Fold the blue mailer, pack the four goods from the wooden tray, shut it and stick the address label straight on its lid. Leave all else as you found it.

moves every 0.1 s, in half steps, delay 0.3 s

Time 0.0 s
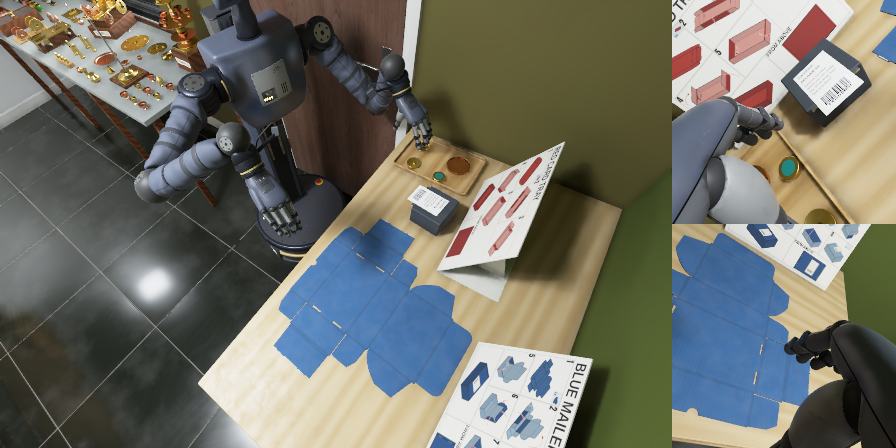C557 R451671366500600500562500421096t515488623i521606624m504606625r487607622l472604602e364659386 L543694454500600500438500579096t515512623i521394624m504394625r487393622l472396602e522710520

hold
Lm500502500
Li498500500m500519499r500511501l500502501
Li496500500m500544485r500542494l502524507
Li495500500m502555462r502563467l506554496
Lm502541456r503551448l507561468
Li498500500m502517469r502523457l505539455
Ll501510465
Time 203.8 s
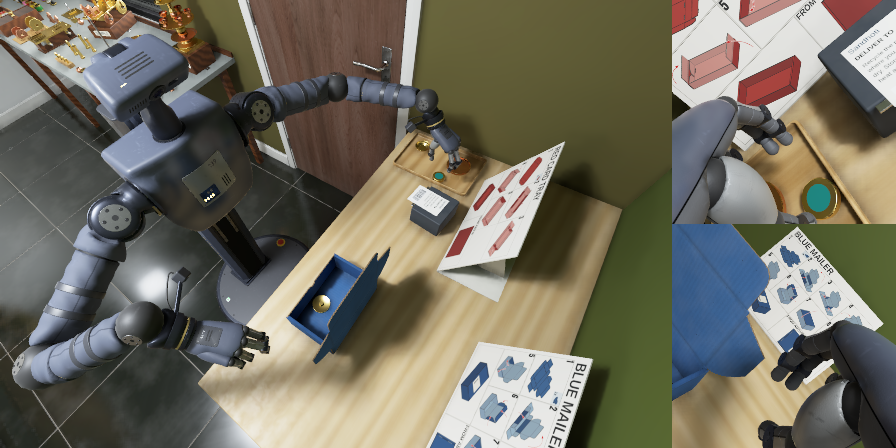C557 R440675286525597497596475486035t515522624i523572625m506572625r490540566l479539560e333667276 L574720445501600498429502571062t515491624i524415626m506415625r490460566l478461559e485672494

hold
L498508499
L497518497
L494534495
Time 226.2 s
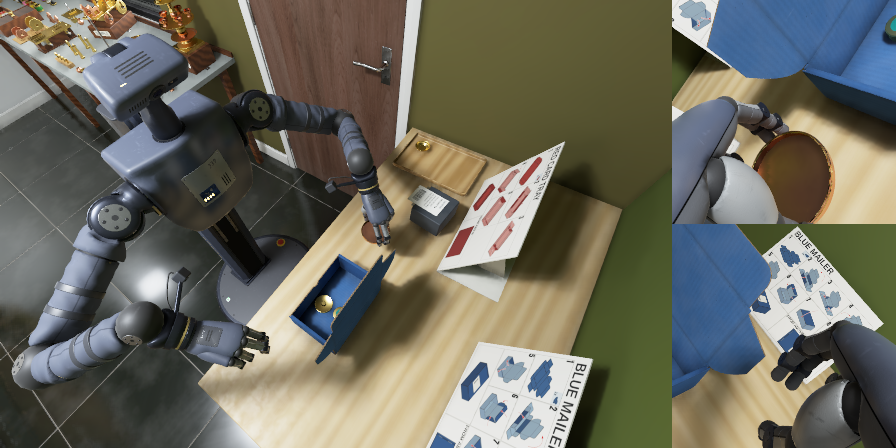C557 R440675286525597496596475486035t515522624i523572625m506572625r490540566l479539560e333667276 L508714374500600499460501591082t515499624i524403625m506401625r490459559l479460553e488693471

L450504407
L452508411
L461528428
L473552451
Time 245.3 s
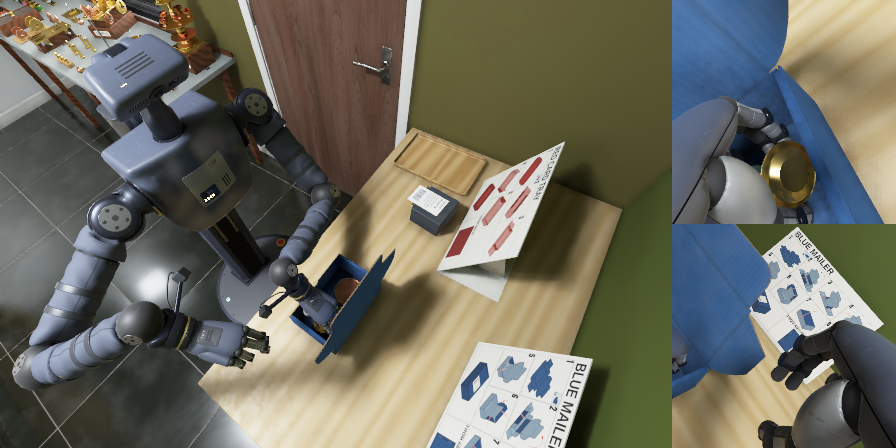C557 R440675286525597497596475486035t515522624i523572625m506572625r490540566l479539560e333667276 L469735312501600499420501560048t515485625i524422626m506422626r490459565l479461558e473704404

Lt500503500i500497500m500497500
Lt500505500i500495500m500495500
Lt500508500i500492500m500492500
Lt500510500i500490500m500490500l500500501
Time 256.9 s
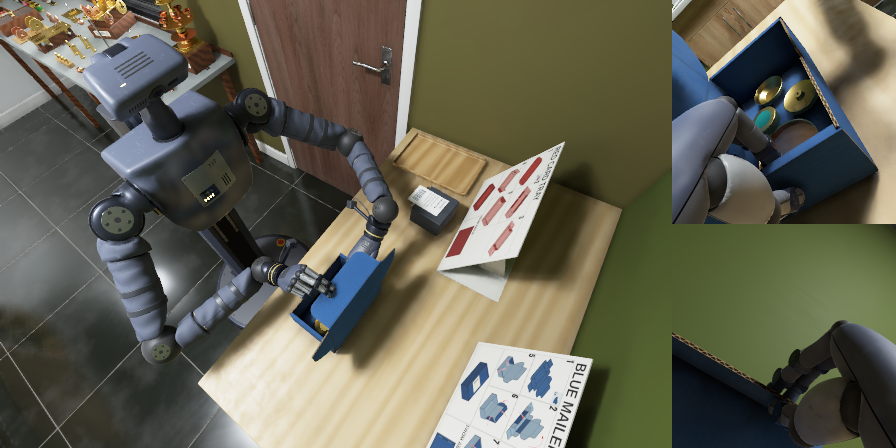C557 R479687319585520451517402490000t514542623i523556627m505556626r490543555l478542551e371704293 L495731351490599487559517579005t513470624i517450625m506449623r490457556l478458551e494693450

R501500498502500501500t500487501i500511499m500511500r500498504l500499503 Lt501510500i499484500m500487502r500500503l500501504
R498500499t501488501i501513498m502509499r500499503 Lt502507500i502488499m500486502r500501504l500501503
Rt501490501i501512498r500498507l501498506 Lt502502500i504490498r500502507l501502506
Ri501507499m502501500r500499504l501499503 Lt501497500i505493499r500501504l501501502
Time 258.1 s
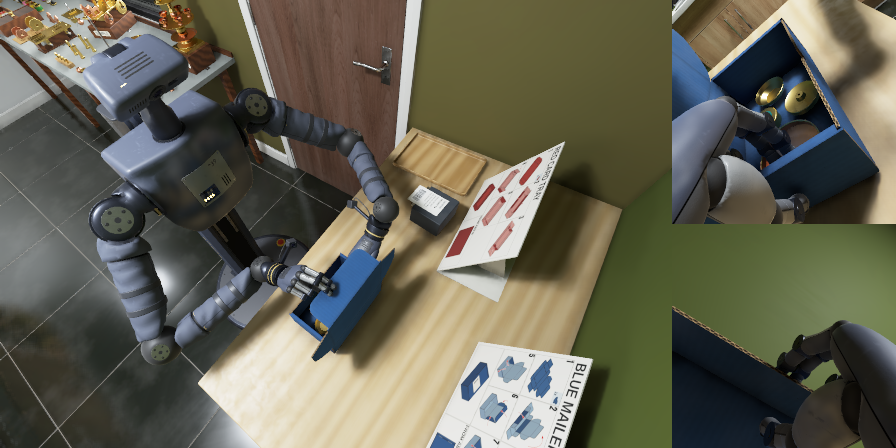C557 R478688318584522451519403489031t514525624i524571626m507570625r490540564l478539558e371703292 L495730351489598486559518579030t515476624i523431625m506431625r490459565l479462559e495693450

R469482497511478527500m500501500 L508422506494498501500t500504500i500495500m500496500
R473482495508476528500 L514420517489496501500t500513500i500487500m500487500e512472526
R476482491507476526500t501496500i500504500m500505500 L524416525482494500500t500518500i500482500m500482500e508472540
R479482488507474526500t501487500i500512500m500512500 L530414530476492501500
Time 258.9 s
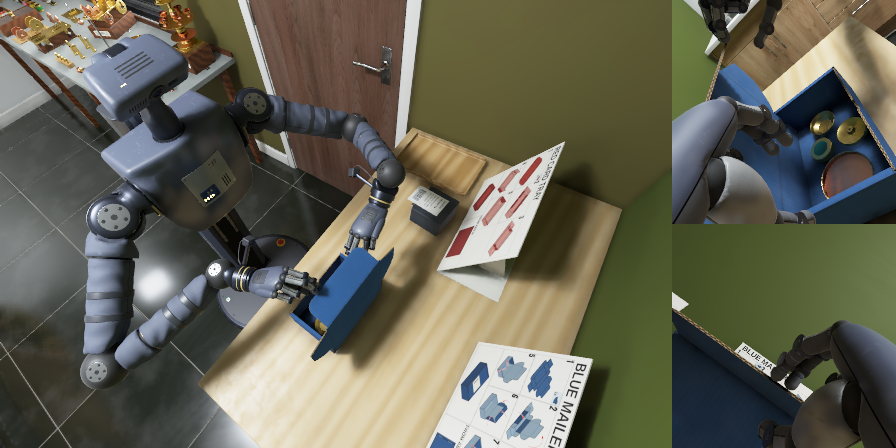C557 R467682318579558481557418489039t515520624i524574626m507574626r490540566l479539560e353681277 L500698356490596472555528579063t515492624i524414625m506414625r490460566l479461560e499683458

R478488464498474524500 L572450513478488498500
R478488461498476522500 L553466508484492500500
R479492462496480517500 L530482504490496499500
R481494463496482515500 L519490503494498498500
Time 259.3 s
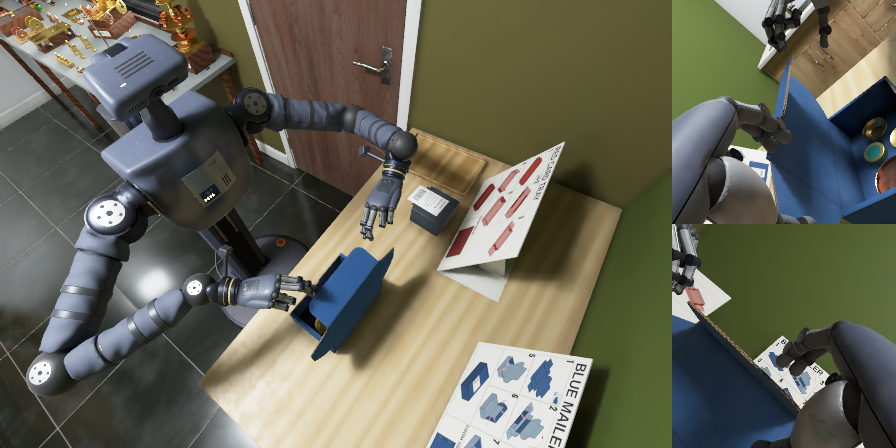C557 R462680313569573497573431501067t515506624i524588626m507588626r490540566l479539560e342663273 L512682360494588454548543576067t515494624i524412625m506412625r490460566l479461560e498680464

R485496472495484512500e486438504 L512492502496498499500e500500500
R489494475495486509500e492446504 Le500498503
R490494474495488509500
R490496474495490509500
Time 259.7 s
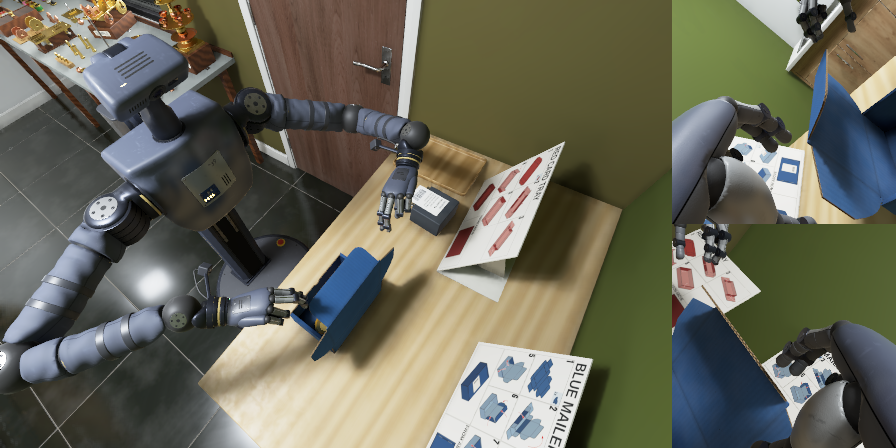C557 R457678305558581504580442516068t515505624i524588626m507588626r490540566l479539560e334649273 L521677361496584446546550574067t515494624i524412625m506412625r490460566l479461560e498680464

R490498474495488509500
R491498467494482508500
R495498459492476506500
R501498454492472504500
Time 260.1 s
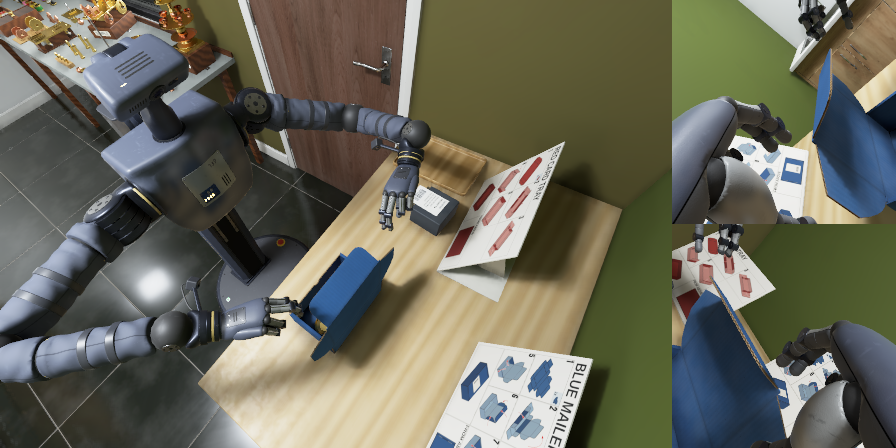C557 R455677299553585506582448525068t515505624i524588626m507588626r490540566l479539560e333640274 L521676361496583445545551573067t515494624i524412625m506412625r490460566l479461560e499680464

R509498448491468498500
R516500446492464491500
R524502447492464488500
R524502455495470488500
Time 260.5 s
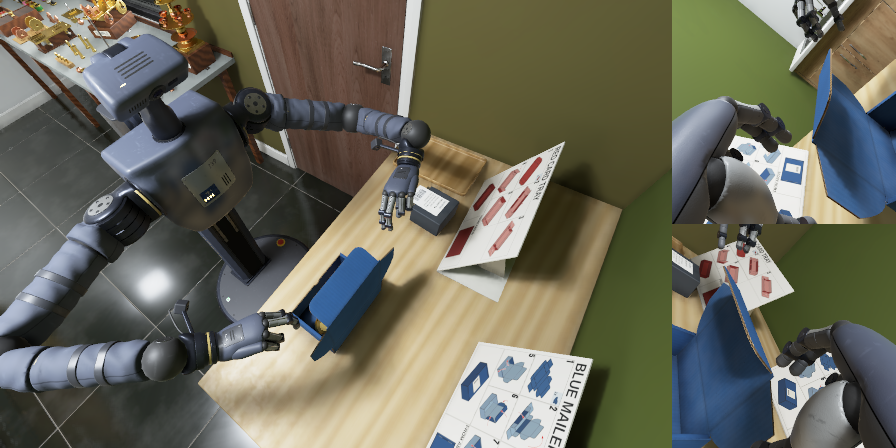C557 R453677291547588510579453540068t515505624i524588626m507588626r490540566l479539560e334643273 L521676361496583445545550573067t515494624i524412625m506412625r490460566l479461560e499680464

R518500468496480492500
R508500481497488495500e525516498 L500500500
R502500491
hold
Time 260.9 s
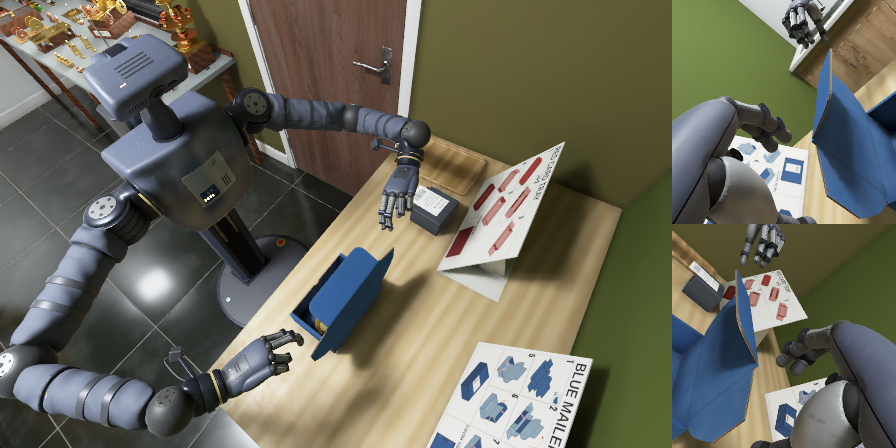C557 R458677280550585518562450561068t515505624i524588626m507588626r490540566l479539560e344648271 L521676361497583445545550574067t515494624i524412625m506412625r490460566l479461560e499680464

hold
hold
hold
Le494518485
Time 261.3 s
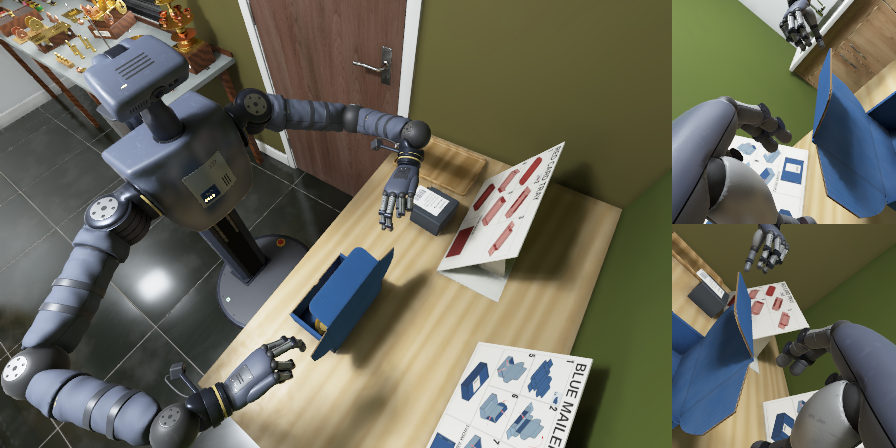C557 R459677277551584519557450565068t515505624i524588626m507588626r490540566l479539560e347650270 L521676361496583445545550574067t515494624i524412625m506412625r490460566l479461560e499680464

Le490536471
R500500500 Le488540464
Le488540461
Le490532465
hold
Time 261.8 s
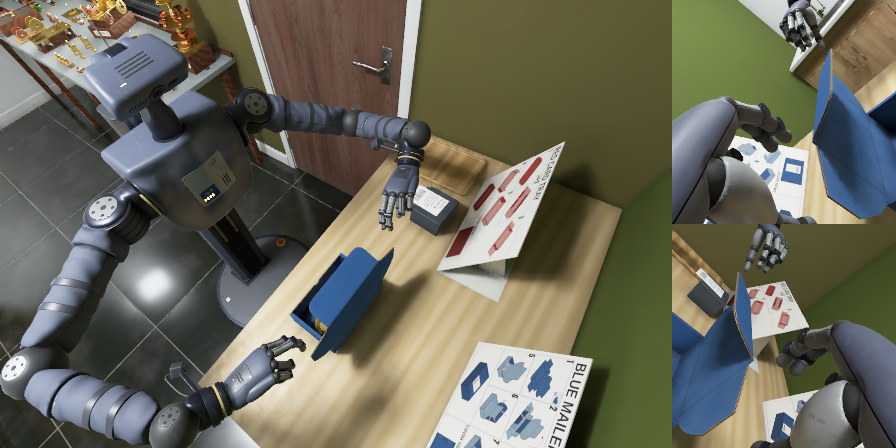C557 R459677277551584519557450565068t515505624i524588626m507588626r490540566l479539560e347650270 L521676361496583445545551573067t515494624i524412625m506412625r490460566l479461560e498684461

hold
hold
Re503508500
Re502524501
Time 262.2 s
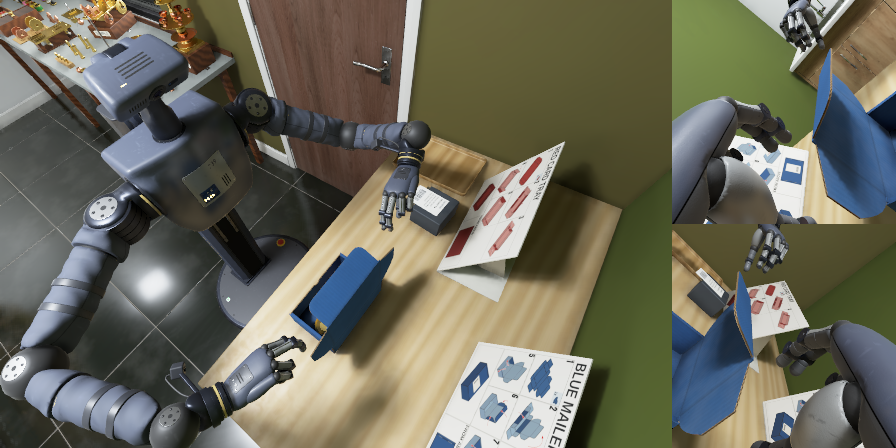C557 R459677277551584519558450565068t515505624i524588626m507588626r490540566l479539560e347650270 L521676361496583445545551573067t515494624i524412625m506412625r490460566l479461560e495691455

Re504534501
Re506540502
Re507542504
Re506542505
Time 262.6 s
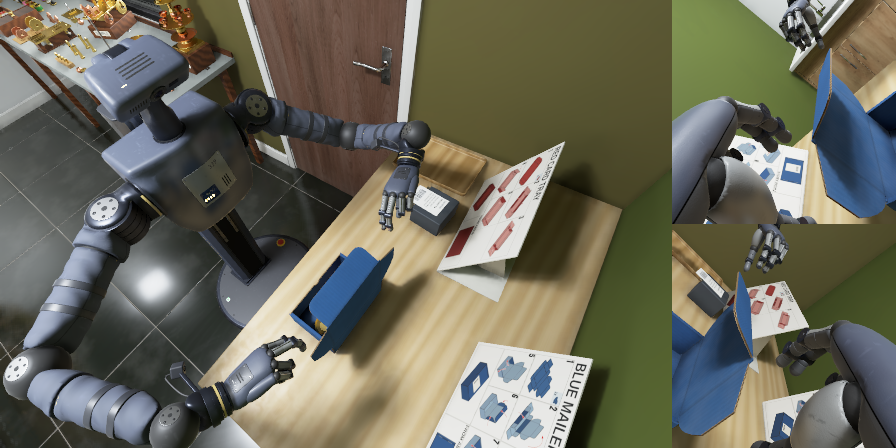C557 R459677277551584519558450565068t515505624i524588626m507588626r490540566l479539560e347652271 L521676361496583445545550573067t515494624i524412625m506412625r490460566l479461560e496691455

Re512540505
R500500503e512544507
Re514544509
Re519548511
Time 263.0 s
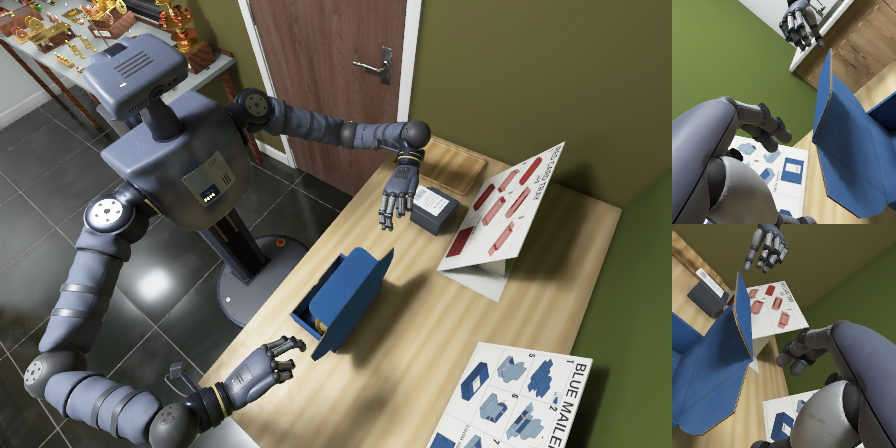C557 R459677277551584519558450565068t515505624i524588626m507588626r490540566l479539560e349661271 L521676361496583445545550573067t515494624i524412625m506412625r490460566l479461560e496690455

Re523552514
Re527550515
Re530548517
Re533548520
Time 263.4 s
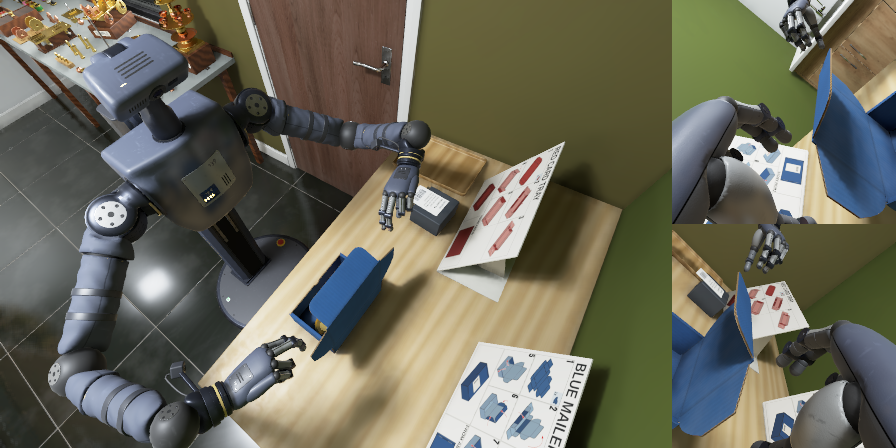C557 R459677278551584519558450565068t515505624i524588626m507588626r490540566l479539560e352671273 L521676361496583445545550573067t515494624i524412625m506412625r490460566l479461560e496690455

Re539548522
Re544548526
Re549544528
Re553542531
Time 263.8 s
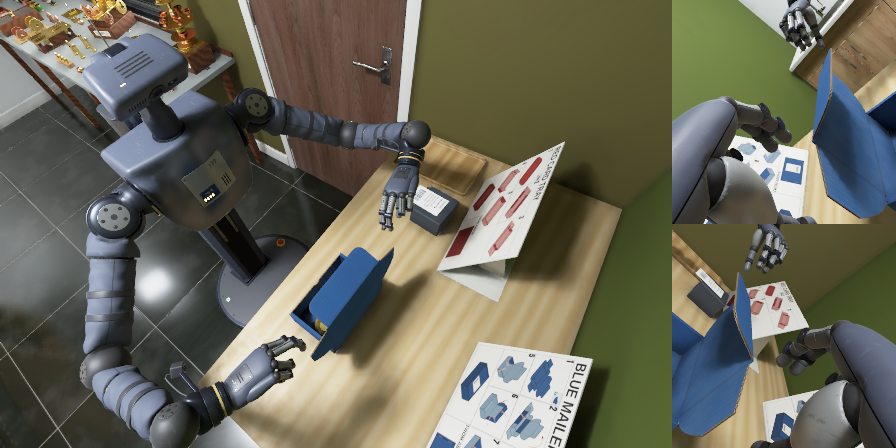C557 R459677277551584519558450565068t515505624i524588626m507588626r490540566l479539560e358682277 L521676361496583445545550573067t515494624i524412625m506412625r490460566l479461560e496690455

Re553536531
Re537522521
hold
hold
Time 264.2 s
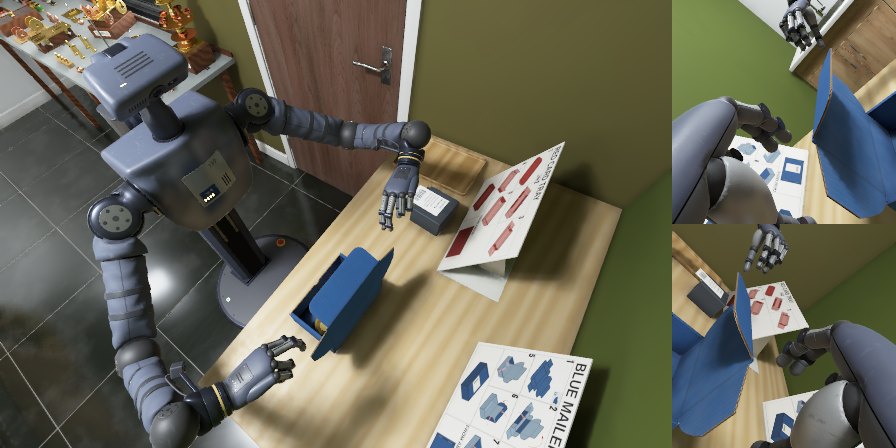C557 R459677277551584519558450565068t515505624i524588626m507588626r490540566l479539560e368692283 L521676361496583445545550573067t515494624i524412625m506412625r490460566l479461560e496690455

R500500500 L498500499
R506500505500496500500 L498500493500504500500
R515502510502490501500 L496502483502512501500
R529504519503480500500 L493506468500520503500
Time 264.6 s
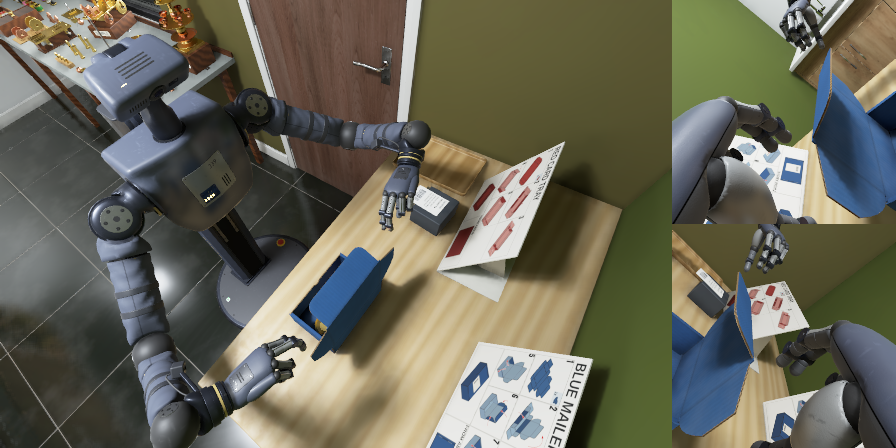C557 R459677278551584519558450565068t515505624i524588626m507588626r490540566l479539560e373695286 L521676361496583445545550573067t515494624i524412625m506412625r490460566l479461560e496690455

R538508526504474501500 L490508455499528504500
R544508531504470501500 L490508450501532506500
R546508533504468501500 L488506449501532506500
R547508534504468501500 L487508447499532504500
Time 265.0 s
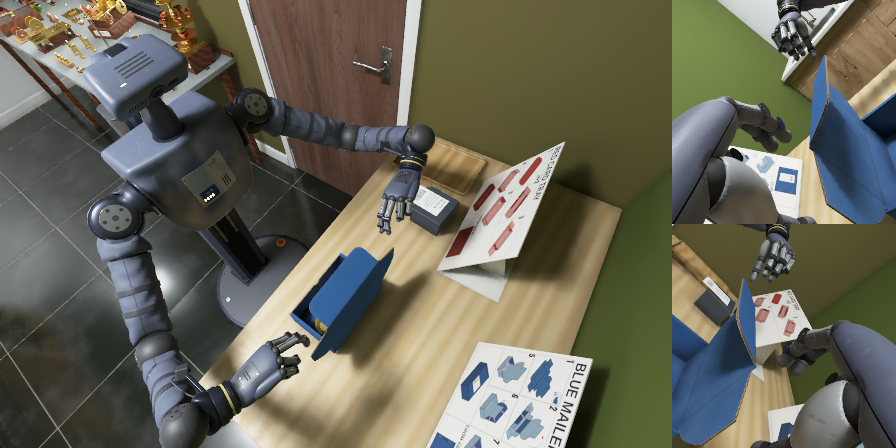C557 R462677280549584524552449569068t515505624i524588626m507588626r490540566l479539560e377694286 L520677358491583446551551570067t515494624i524412625m506412625r490460566l479461560e497690449

R546512533504470501500 L487510450499532504500
R535524524506478499500 L488522459499528504500
R521538515503486500500 L490536468499520504500
R509542508503494500500 L494542482499510502500
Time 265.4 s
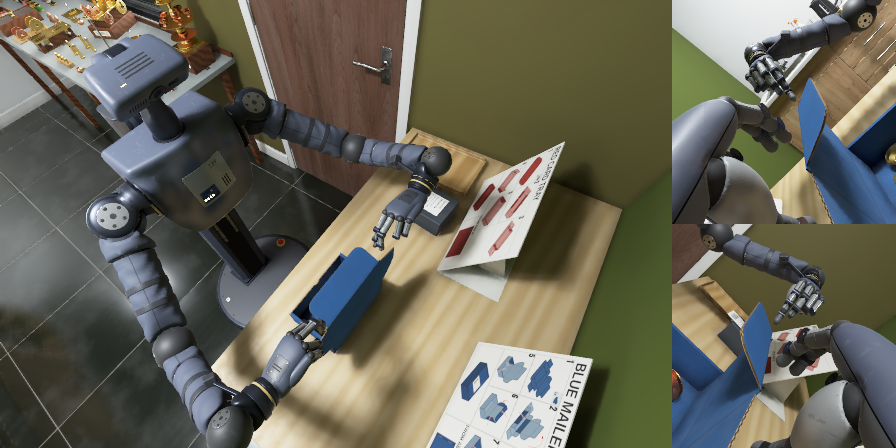C557 R472679288541583538536447577068t515505624i524588626m507588626r490540566l479539560e391688288 L517679346475583450564553555067t515494624i524412625m506412625r490460566l479461560e499685432

R503538503 L498538496
R499532502 L499534502500500500500
R499526502 L500526503
R499520502500506500500i500496500 L500520503500494503500
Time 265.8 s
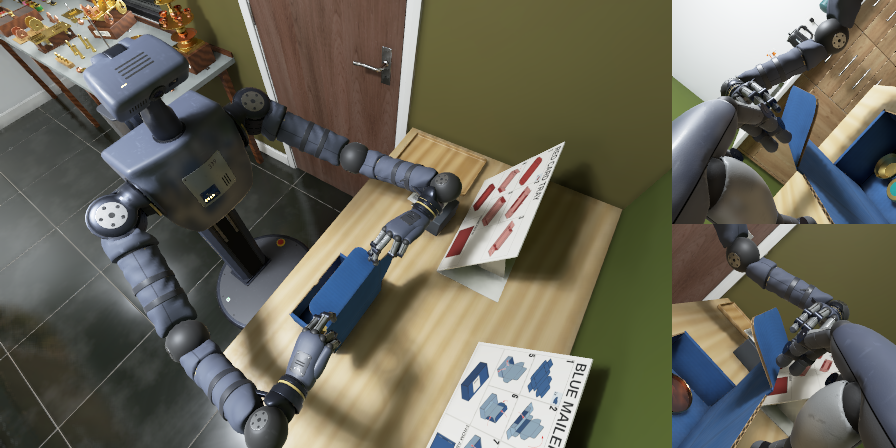C557 R477687292536582545526445579068t515505624i524588626m507588626r490540566l479539560e397686291 L515685339465581454570556544067t515494624i524412625m506412625r490460566l479461560e498682421

R499514502502512501500 L499514502500486503500
R495512503502522504500i500493501 L496510505502476501500i500505501
R493512505502532504500i499492501 L494510508503470503500
R489512507502536504500i499491501 L491510508503466505500i500506501
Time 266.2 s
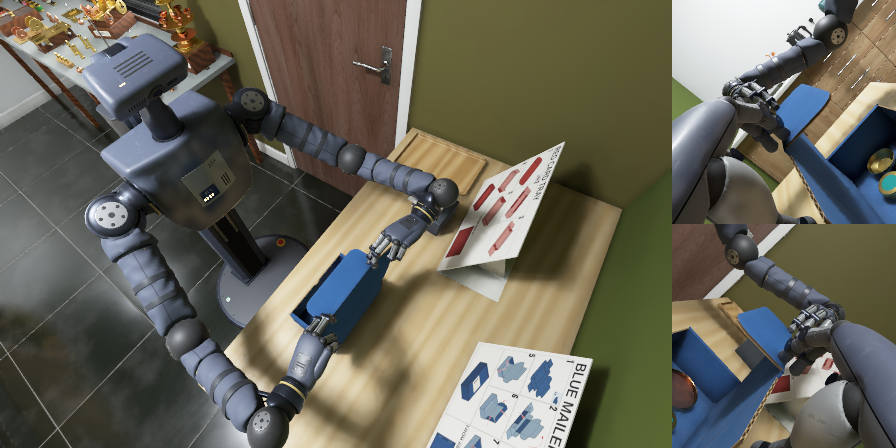C557 R477691292538581546526443578070t515505624i524593625m507588626r490540566l479539560e396689292 L514690340464580452569557544069t515494624i524408625m506412625r490460566l479461560e497685422

R489512507505536504500i499491501 L492510506503464505500i500507501
R492514506506536502500i499490501 L491512505501462506500
R494514508506536502500 L491514505499462507500i499507501e474536562
R492516509507536501500i499490501 L488514505498464509500t502500500i499508500
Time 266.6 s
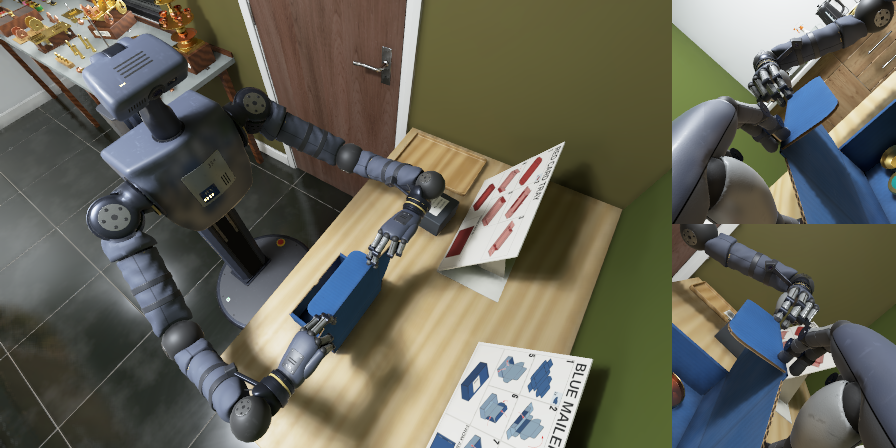C557 R475691293545580540542442569070t515505624i524592625m507588626r490540566l479539560e387698294 L513690342472580446557559557069t514494624i524409625m506412625r490460566l479461560e494694433

R494518511508538499500i499490501 L489514504498464509500t503501500i498508500
R495518509510538501500t503500501i499490501 L490516502498464509500t504501500
R497518510512536502500i498489501 L489516501497464510500
R498518512516532500500t505499500i498489500 L489516501494466516500t505501501i498508501
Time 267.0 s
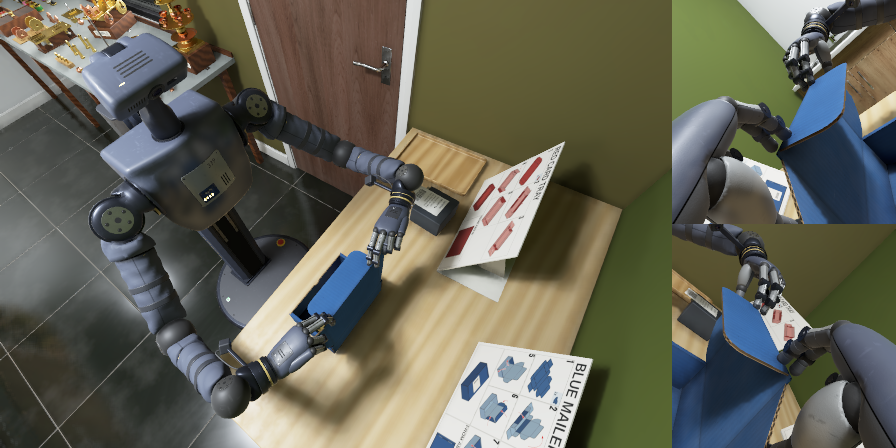C557 R473691294555577532557437553069t513506624i524590625m507588626r490540566l479539560e377707298 L511691343483577439537563569068t513494624i525410625m506412625r490460566l479461560e489701445

R498518512518530500500t504500500i498494500m500499500 L488514498493470520500
R499518510521530499500t503506500i499496500m500496499r500500499l500500499 L488514498493470520500t506502501
R501516511524530499500i499497500r500500497l500500498 L490514497492472522500t505502500i499508500
R501514511527524496500l500500497 L490512497490476525500t503502500i499505500m500501500
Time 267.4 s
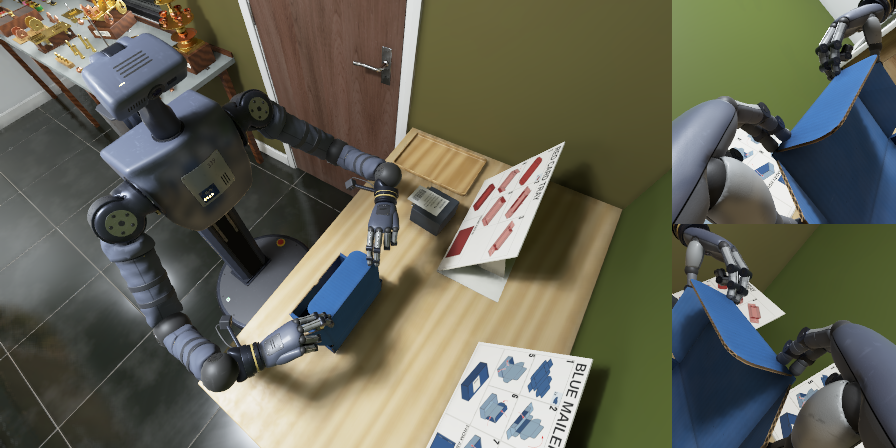C557 R472692296564573524566432531068t512506625i524590626m507588626r490540566l479539560e368716306 L509692344493573432513568572067t513494624i524411625m506412625r490460566l479461560e482708454

R504512511529520493500r500500497 L491512495485480527500t501494500i500504500m500504500r500500499l500500499
R505510509530518492500t502501500i499496501m500498500r500500497l501500498 L491512495483482527500i500503500r500500497l500500498
R501510511529516490500t502498500i499497501m500499500l500501498 L488510495484484526500l500500497
R485510521516512490500t502497500i499498500r500501498e467518543 L475510508487488513500r500500497
